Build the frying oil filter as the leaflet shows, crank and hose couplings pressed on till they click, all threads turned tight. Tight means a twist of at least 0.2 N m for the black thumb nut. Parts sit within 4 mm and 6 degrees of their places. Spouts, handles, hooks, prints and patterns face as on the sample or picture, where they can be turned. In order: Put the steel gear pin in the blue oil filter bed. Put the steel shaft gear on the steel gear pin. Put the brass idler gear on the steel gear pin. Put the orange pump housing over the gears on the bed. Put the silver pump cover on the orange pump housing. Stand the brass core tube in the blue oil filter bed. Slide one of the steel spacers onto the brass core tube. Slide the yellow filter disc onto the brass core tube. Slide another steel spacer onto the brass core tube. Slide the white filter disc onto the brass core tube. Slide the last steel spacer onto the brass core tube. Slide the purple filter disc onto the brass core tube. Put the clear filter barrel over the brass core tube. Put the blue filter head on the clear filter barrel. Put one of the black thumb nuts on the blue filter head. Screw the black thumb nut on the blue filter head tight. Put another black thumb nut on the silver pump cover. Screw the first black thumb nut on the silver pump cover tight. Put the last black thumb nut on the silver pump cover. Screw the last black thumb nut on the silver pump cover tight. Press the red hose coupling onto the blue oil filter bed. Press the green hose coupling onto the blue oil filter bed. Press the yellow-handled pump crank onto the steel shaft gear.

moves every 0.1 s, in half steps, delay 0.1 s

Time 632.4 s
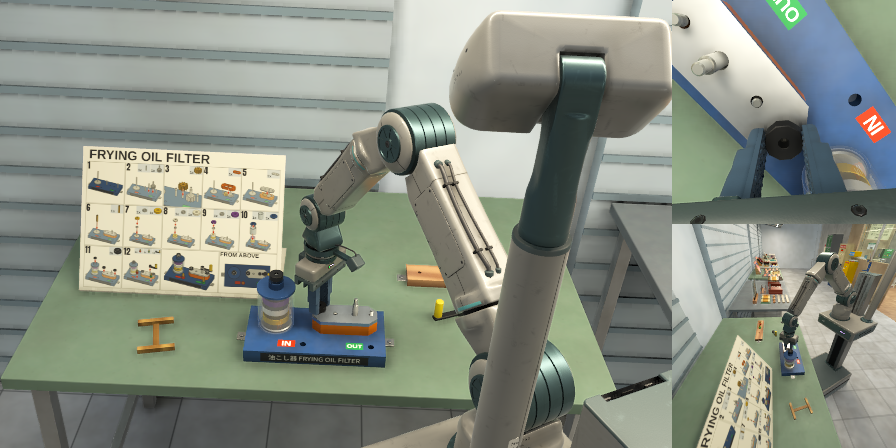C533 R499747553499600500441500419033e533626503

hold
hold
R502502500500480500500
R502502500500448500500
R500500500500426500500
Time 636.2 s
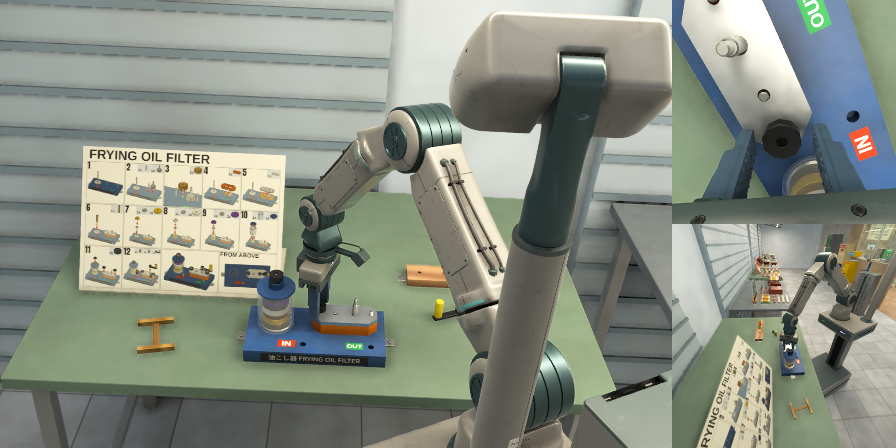C533 R499747553500600500479500402043e537626505

R500500500500470502500
R500500498500492500500
hold
hold
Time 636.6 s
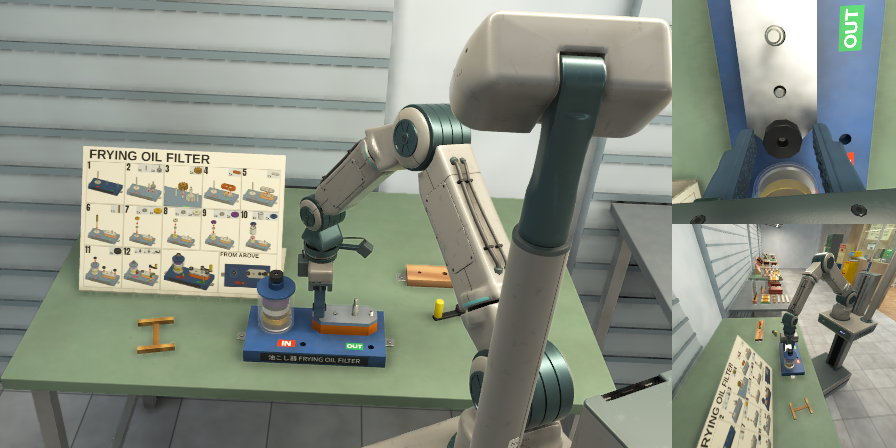C533 R499747553500600500500500400043e539626506

R500500500500500500477
hold
hold
hold
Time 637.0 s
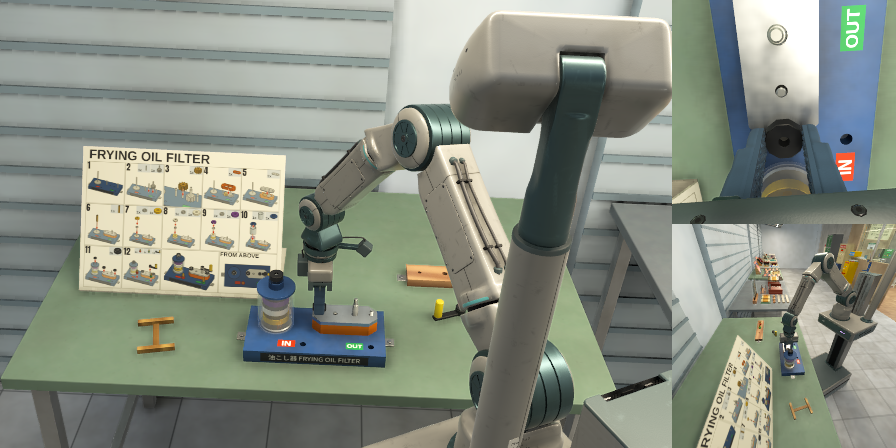C533 R499747553500600500500500400027e539626506

R502500498500520500500
R502500498500554500492
R502500498500576500500
R502500498500582500500
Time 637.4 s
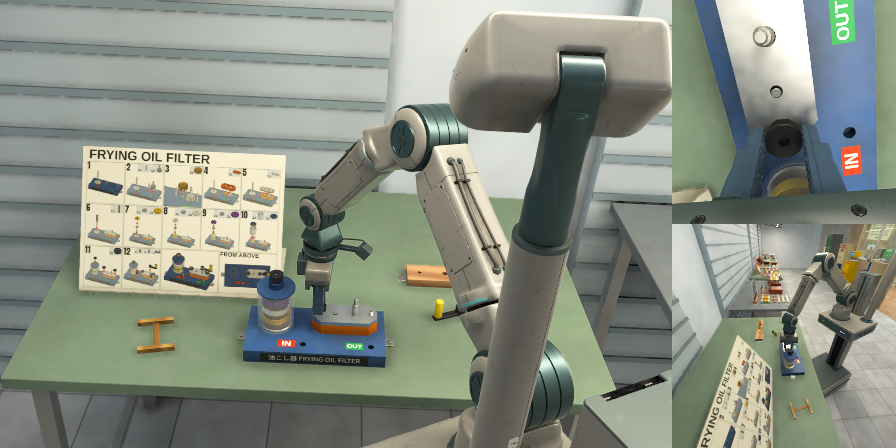C533 R499747553500600500482500402027e537626505

R500500498502566500500
R500500498502532498500
hold
hold
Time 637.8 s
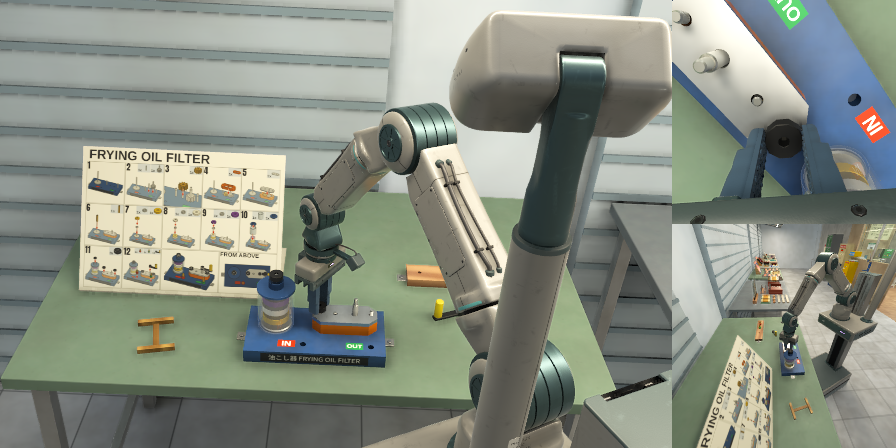C533 R499747553499600500442499419027e533626503

R502500498500500500516
hold
hold
hold
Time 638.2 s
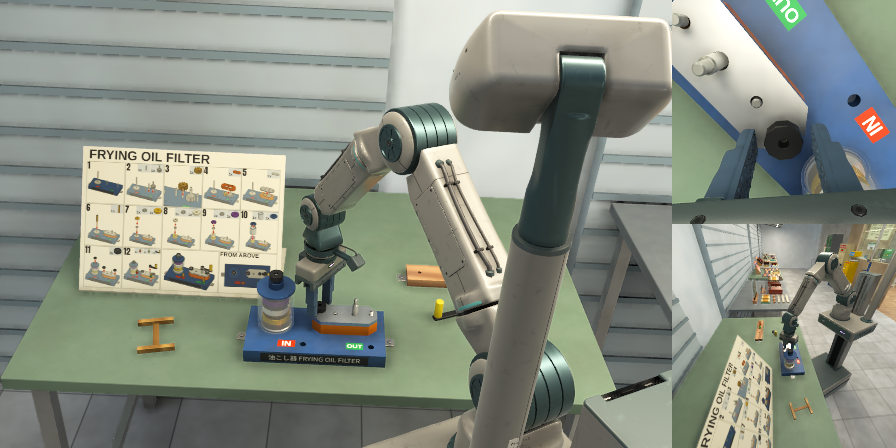C533 R499747553499600499442499419043e533626503

R498500502500496500500
R500500500500466500500
R500500500500434500500
R502500502500420500500e519502510
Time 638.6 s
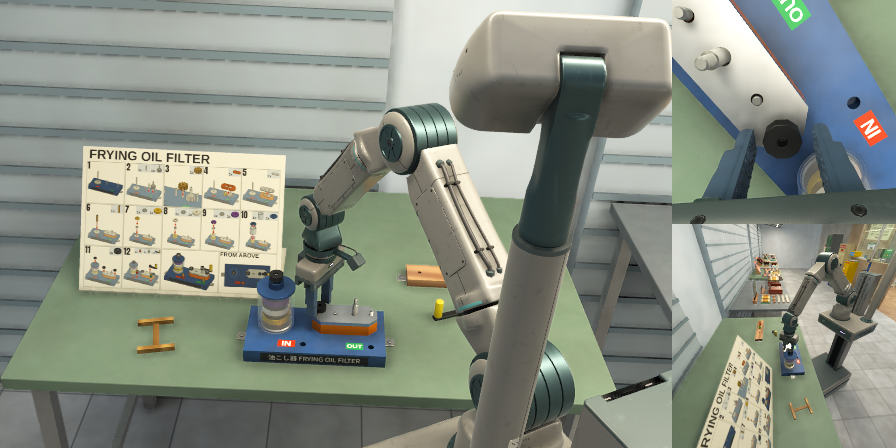C533 R499747553500600500457500410043e535626504

R500500500500424500500
R500500500500452500500
R500498500
hold
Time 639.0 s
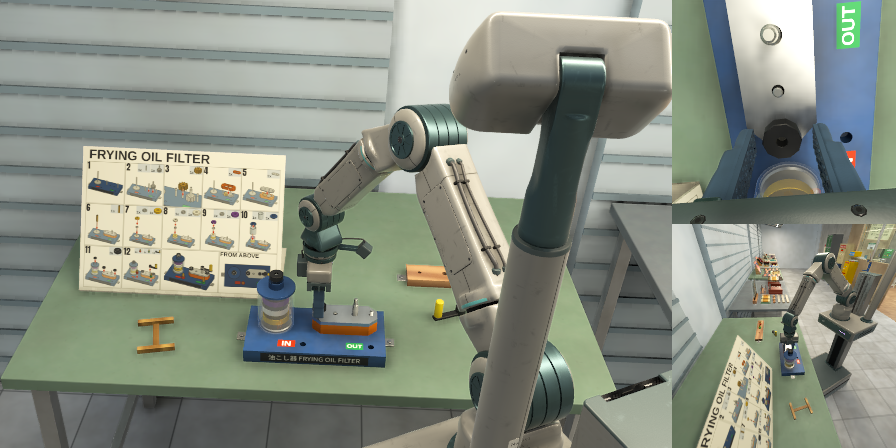C533 R499747553500600500499500400043e538626505

hold
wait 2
R502502500
hold
hold
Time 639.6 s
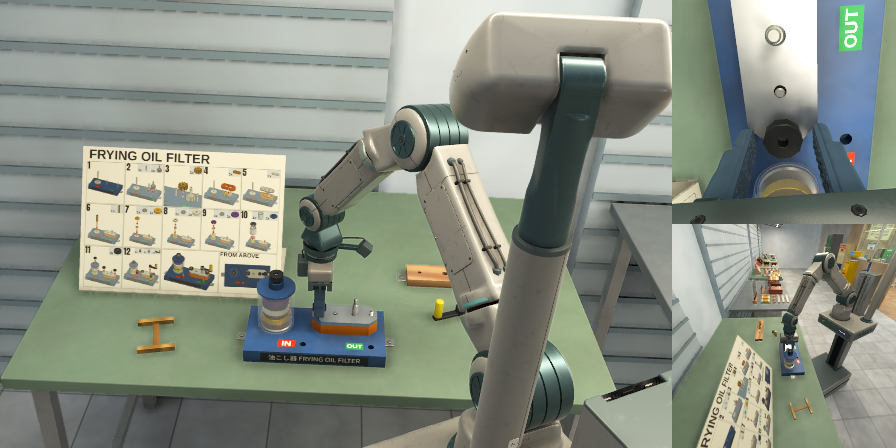C533 R499747553500600500500500400043e538626505

hold
R500500500500500500477
hold
hold
hold
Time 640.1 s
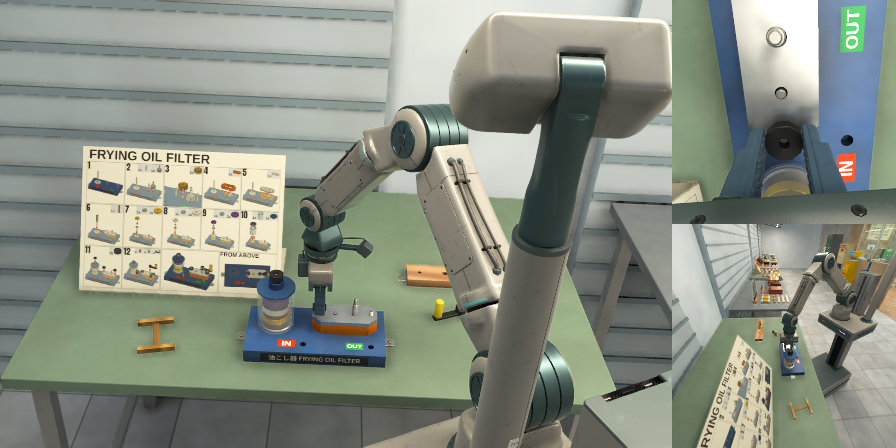C533 R499747553500600500500500400027e538626505

R500500498500518500500
R500500498500552500492
R500500500500574500500
R500500500500582500500
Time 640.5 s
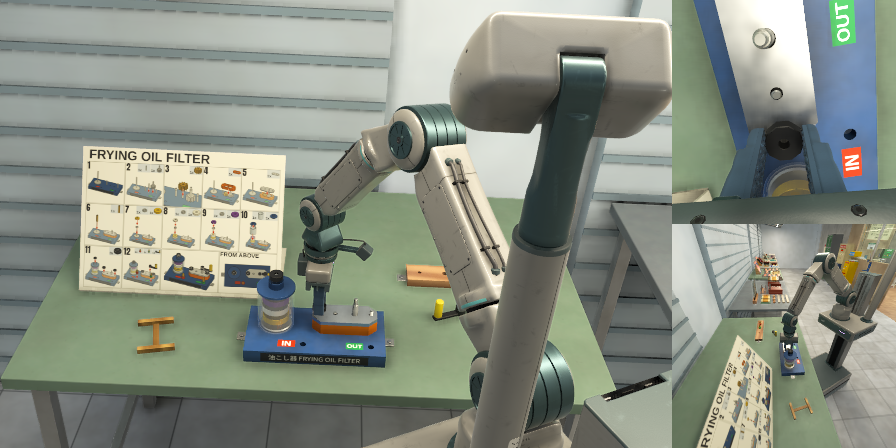C533 R499747553500600500475500403027e535626504

R500500500500564500500
R500500500500530500500
hold
hold
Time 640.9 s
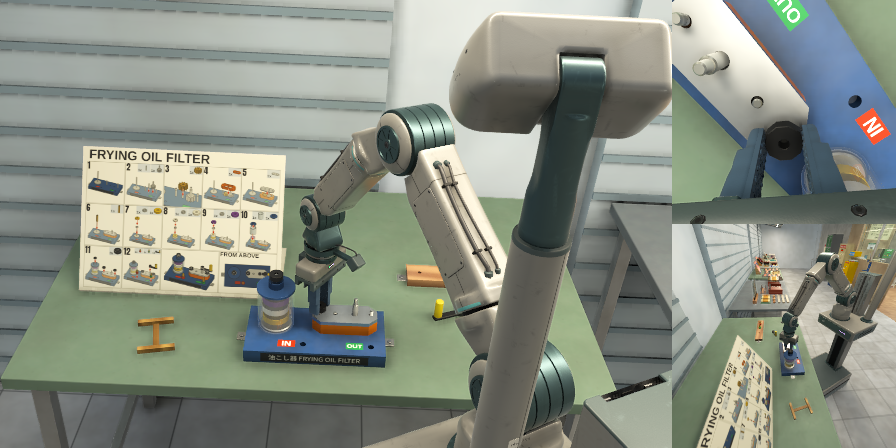C533 R499747553500600500441499419027e532626502

R500500500500500500516
hold
hold
hold
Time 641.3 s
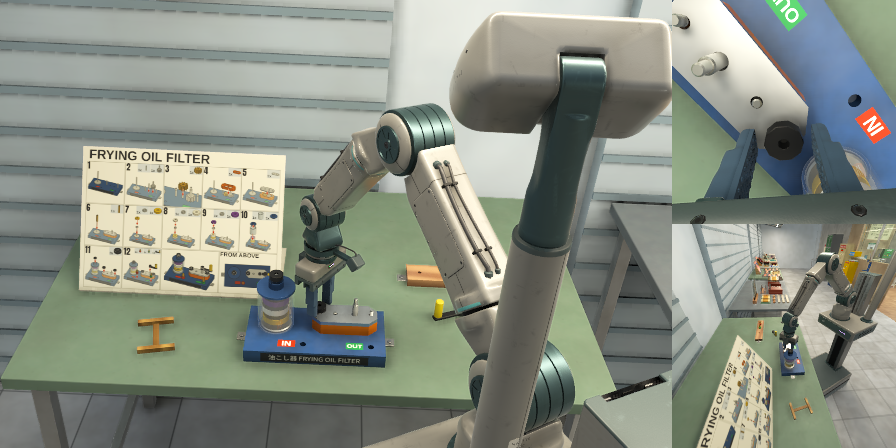C533 R499747553500600500441499419043e532626502

R500498500500494500500
R500500500500466500500
R500500500500434500500
R500500500500420500500
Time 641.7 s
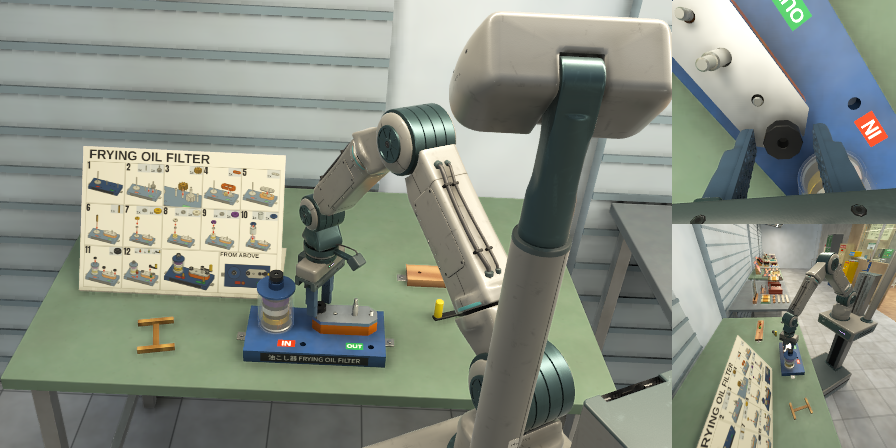C533 R499747553500600500457500410043e535626504

R500500500500422500500
R500500500500452500500
R500500500500484502500
hold
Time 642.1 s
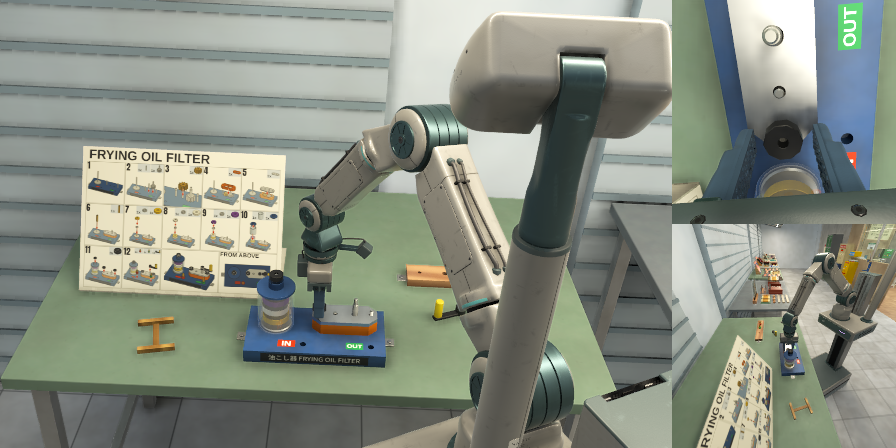C533 R499747553500600500500500400043e538626506

hold
R500500500500500500477
hold
hold
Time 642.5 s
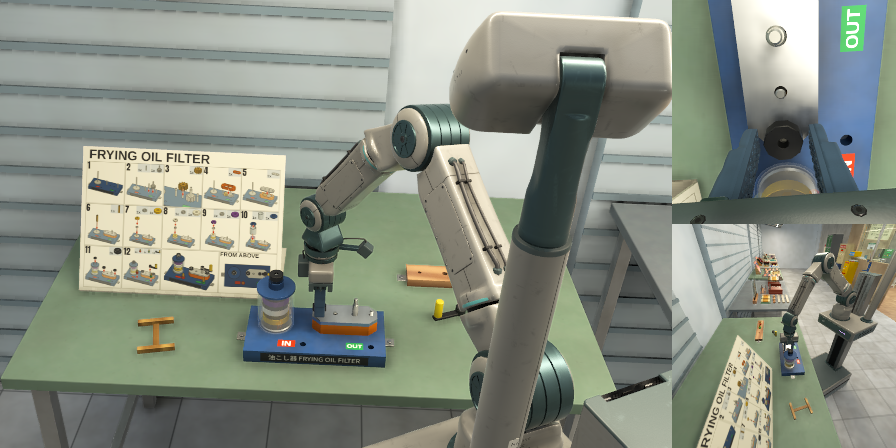C533 R499747553499600500501500400027e539626506

hold
R500500500500506498492
R500500500500536498500
R500500500500566498500
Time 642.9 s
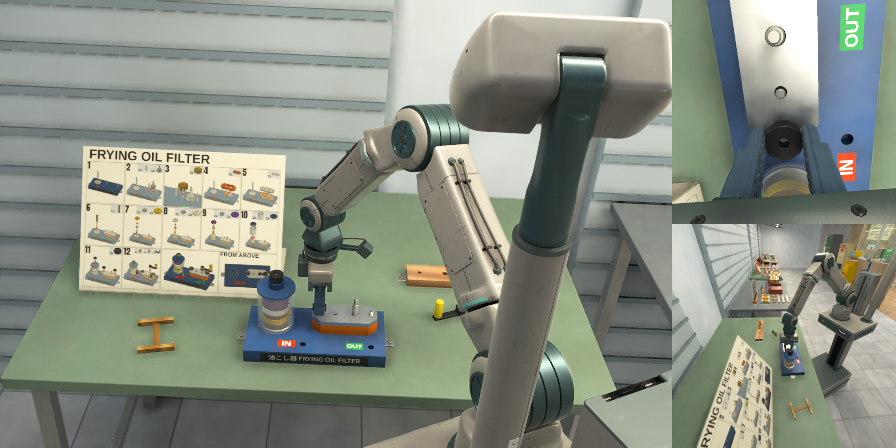C533 R499747553500600500489500401027e537626505

R500500500500580498500
R500498500500578498500
R500498500500548498500
R500498500500516498500
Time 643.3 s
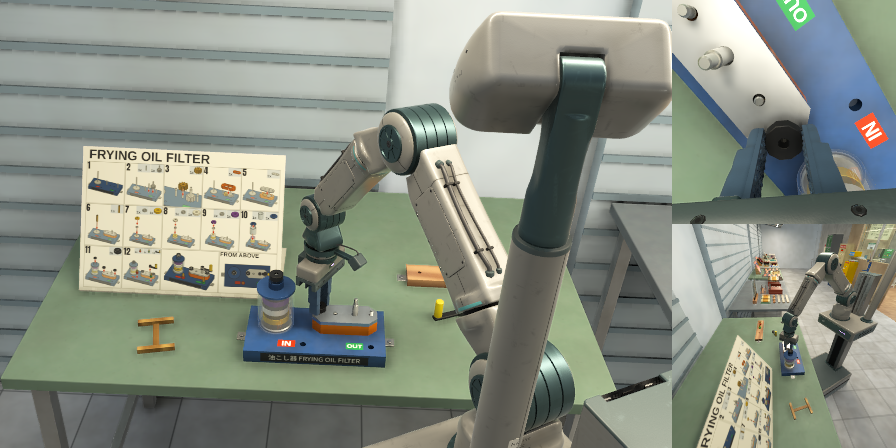C533 R499747553499600500442499418027e533626502

hold
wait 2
R500498500500500498516
hold
hold
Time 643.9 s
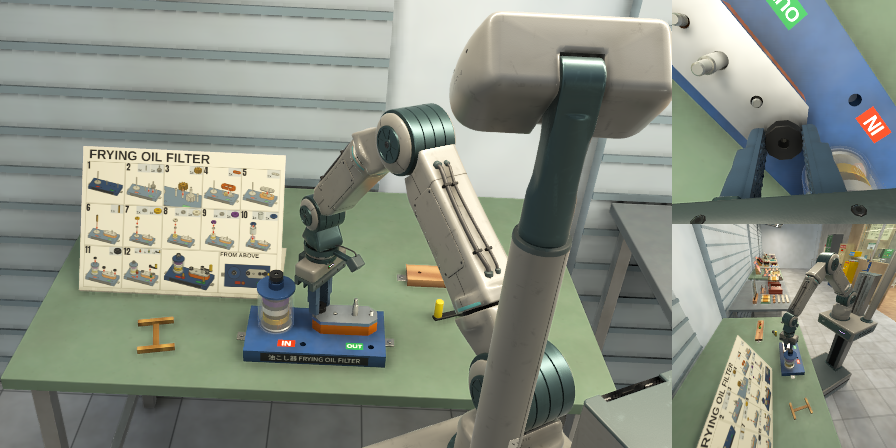C533 R499747553500600500441500419043e532626502

hold
R502502500500494500500
R502502500500464500500
R502500500500434500500
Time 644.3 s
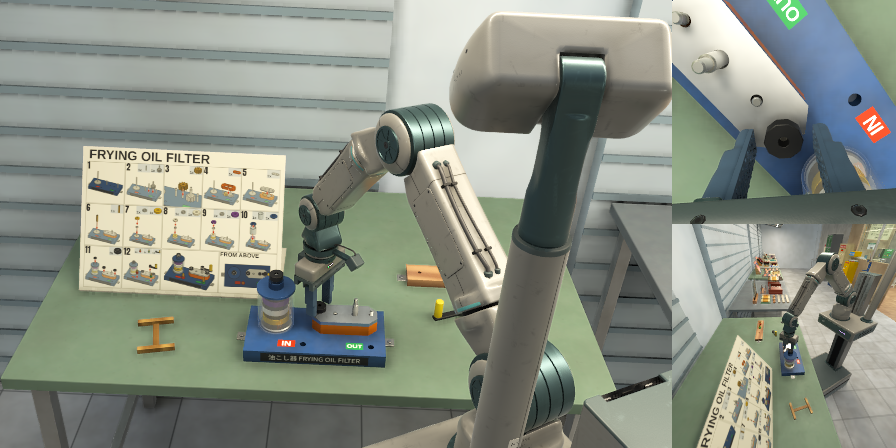C533 R499747553500600500443500418043e532626502

R500500500498420502500
R500500500498424502500
R500500500500452500500
hold
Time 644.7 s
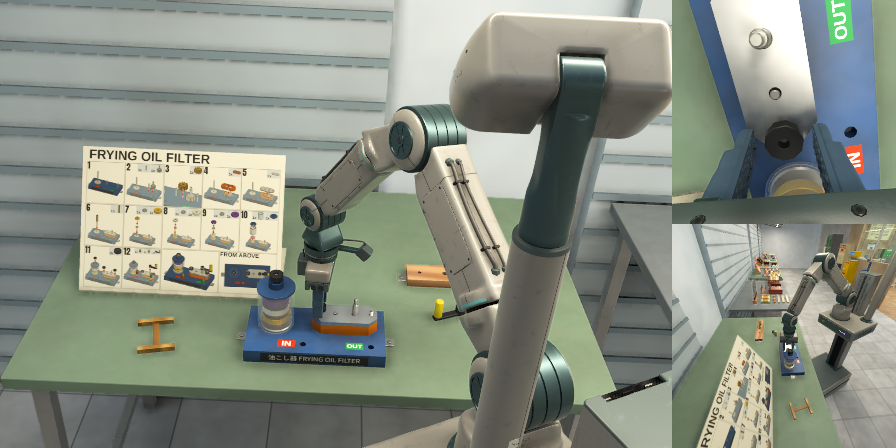C533 R499747554500600500497500400043e538626506

hold
hold
R502500500500500500477
hold
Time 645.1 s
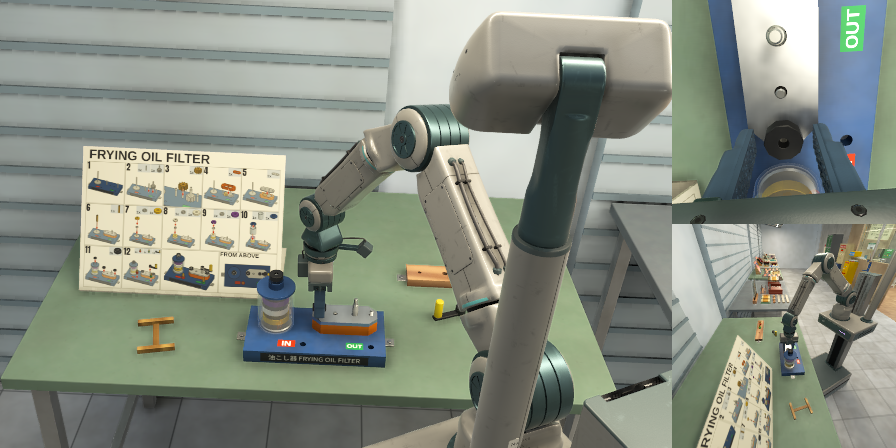C533 R499747553500600500500500400043e538626506

hold
hold
R500500500500506500500
R500500500500536500492
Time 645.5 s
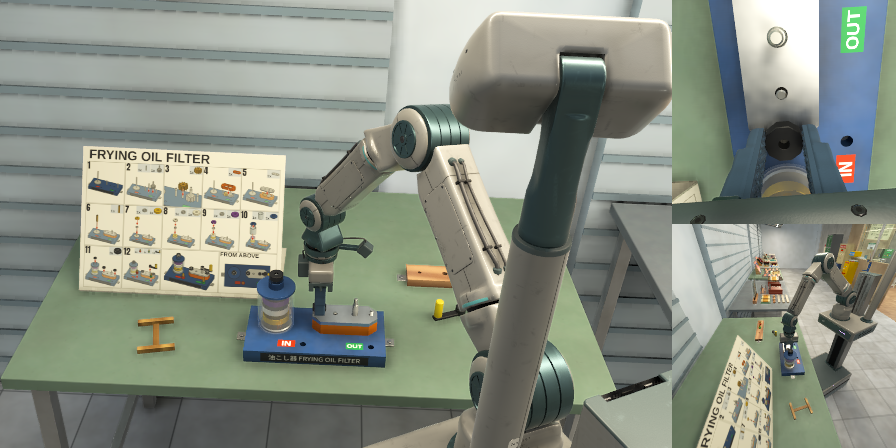C533 R499747553500600500500500400027e538626506

R500500500500566500500
R500498500502580500500
R500498500502578500500
R500498500502548500500
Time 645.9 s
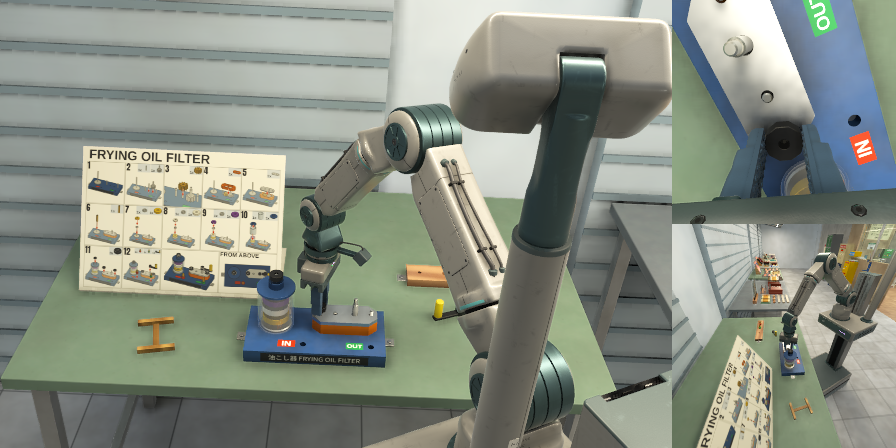C533 R499747553500600500453499412027e534626503

hold
hold
hold
hold
R500498500500500500516
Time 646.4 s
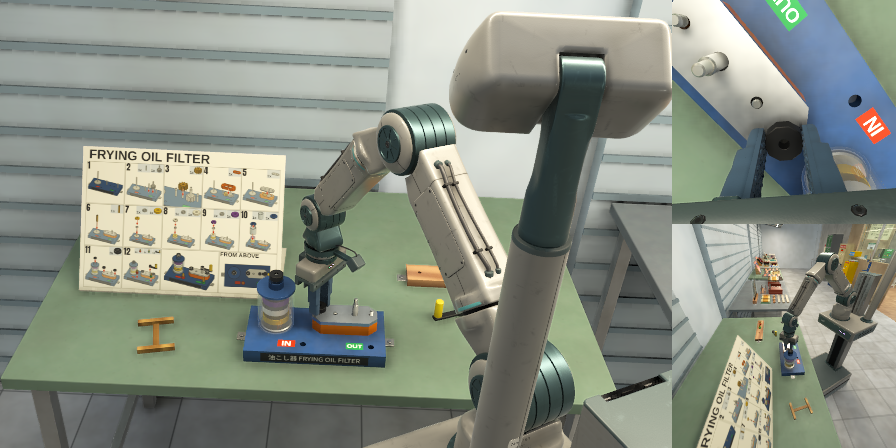C533 R499747553499600500441499419027e533626502

hold
hold
hold
R500500500502482498500
